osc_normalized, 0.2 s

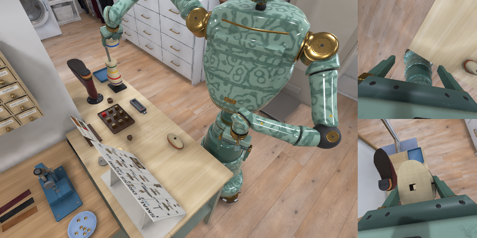R 121 -758 1178, -17 -52 -84, -95 31 0, 78. L 327 102 960, 6 0 -100, 2 -100 0, 110. Base. Camera 874 151 1722, -58 -35 -74, -51 86 0

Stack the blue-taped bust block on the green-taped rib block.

[-0.078, -0.239, 0.030, 0.000, 0.000, 0.000, -0.24, 0.000, 0.000, 0.000, 0.000, 0.000, 0.000, -1.00, 0.000, 0.000, 0.000]
